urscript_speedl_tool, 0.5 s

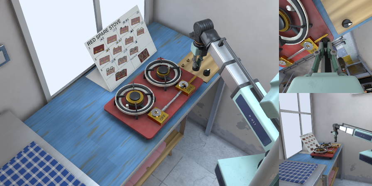R 291 1089 1147, 0 100 0, 94 0 34, 11. Base. Camera 1241, 0 75 66, 100 0 0

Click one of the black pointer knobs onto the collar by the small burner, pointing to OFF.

speedl(in_tool([-0.051, -0.140, 0.018, 0.00, 0.01, -0.83]), a=5)
rq_move(255)
set_base([0.000, 0.000, 0.000])
